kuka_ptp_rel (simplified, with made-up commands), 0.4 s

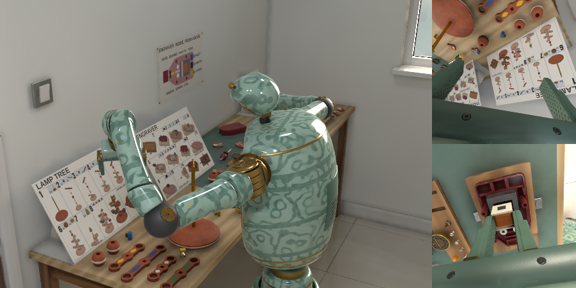R joints 106 112 -102 82 120 -99 -82, 238 -708 102, 0 1 -100, -99 13 1, 26. L joints 86 66 -31 107 159 -135 37, 456 319 375, 24 -43 -87, 87 49 -1, 110. Torso joints 247. Base. Camera -324 1668 1079, 31 -87 -38, -94 -34 1

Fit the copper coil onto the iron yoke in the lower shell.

R: PTP_REL {A1 -0.05, A2 -0.02, A3 -0.86, A4 0.14, A5 -0.40, A6 1.20, A7 -0.37}
R: GRIP(23.9)
